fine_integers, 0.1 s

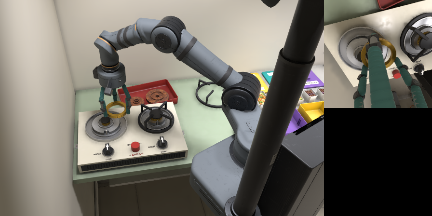R 591 207 141, 0 -1 -100, 13 -99 1, 88. Base. Camera -287 565 987, 62 -41 -67, -54 -84 1
59050,20700,14143,31275,2071,-86,8783,0,0,0

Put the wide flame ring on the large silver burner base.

59550,24784,13343,31315,2090,41,7876,-6,-10,-1
